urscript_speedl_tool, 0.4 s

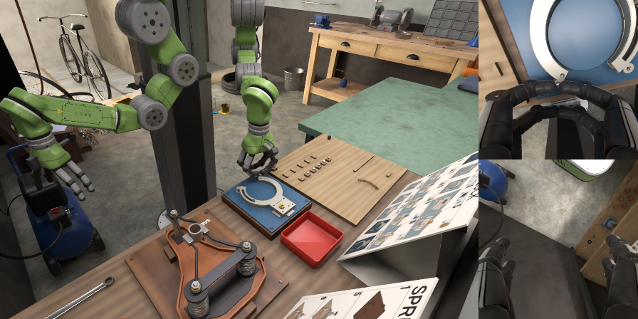R -502 520 584, 0 100 0, 96 0 -28, 126, tips 18 -74 147, 18 74 147, -18 74 147, -18 -74 147. L 61 521 663, 1 100 -1, -89 0 -46, 2, tips 19 8 130, 18 -10 131, -18 -6 130, -18 6 130. Base. Camera 1365, 1 58 82, 100 -1 0

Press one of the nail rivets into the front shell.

speedl(in_tool([-0.001, 0.001, 0.000, 0.00, 0.00, 0.00]), a=5) # right
rq_move(0) # right
set_thumb([0.000, 0.000, 0.000]) # right
set_index([0.000, 0.000, 0.000]) # right
set_middle([0.000, 0.000, 0.000]) # right
set_ring([0.000, 0.000, 0.000]) # right
speedl(in_tool([0.001, 0.000, -0.016, 0.00, 0.00, 0.00]), a=5) # left
rq_move(254) # left
set_thumb([0.000, 0.000, 0.000]) # left
set_index([0.000, 0.000, 0.000]) # left
set_middle([0.000, 0.000, 0.000]) # left
set_ring([0.000, 0.000, 0.000]) # left
set_base([0.000, 0.000, 0.000])
